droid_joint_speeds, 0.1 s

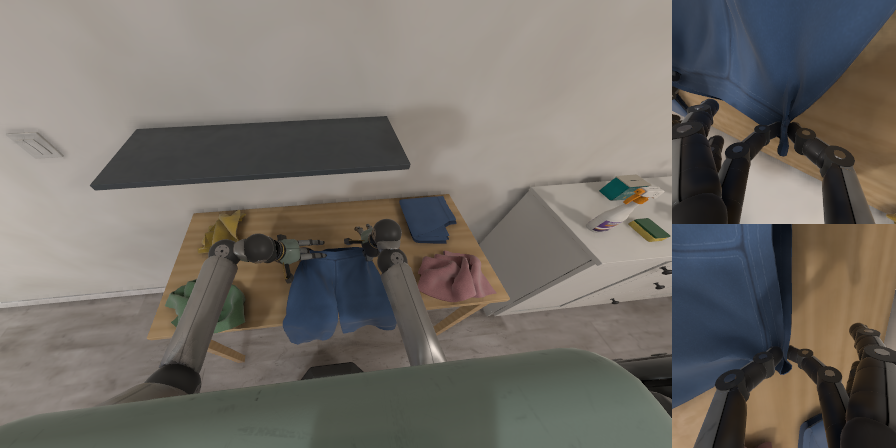R joints 1 -3 -7 104 7 -83 0, 547 -159 65, 37 9 -92, 93 -2 37, 0, tips 0 -10 146, 23 78 145, 0 6 148, -23 87 142. L joints 11 13 -14 98 -66 -56 -2, 541 68 75, 37 -40 -84, 6 91 -40, 0, tips 0 11 145, 23 -78 145, 0 -6 148, -23 -79 145. Torso joints 829. Base. Head -6 52. Camera 128 -8 768, 61 -6 -79, -10 -99 0

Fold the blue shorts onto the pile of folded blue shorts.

[0.22, 0.08, -0.09, -0.27, 0.03, 0.10, 0.05, 1.00, 0.000, 0.000, 0.000, 0.000, 0.000, 0.000, 0.000, 0.000, 0.000, 0.000, 0.000, 0.000, 0.18, -0.01, -0.12, -0.25, 0.34, 0.05, -0.26, 1.00, 0.000, 0.000, 0.000, 0.000, 0.000, 0.000, 0.000, 0.000, 0.000, 0.000, 0.000, 0.000, 0.000, 0.000, 0.000, 0.00, 0.00, 0.00]
